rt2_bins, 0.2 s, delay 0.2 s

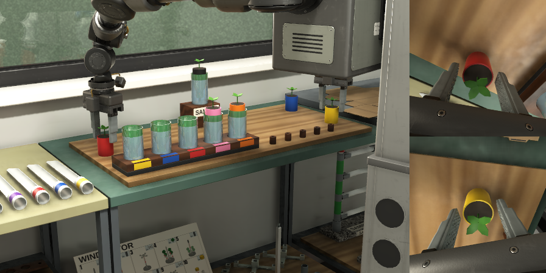R 352 -453 66, 0 0 -100, -100 -9 0, 56. L 644 224 67, 0 0 -100, -100 -4 0, 56. Base. Camera -591 1164 518, 65 -70 -29, -74 -68 -1

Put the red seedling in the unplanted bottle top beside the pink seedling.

0 128 128 128 128 128 127 157 128 128 128 128 128 128 163 128 128 128
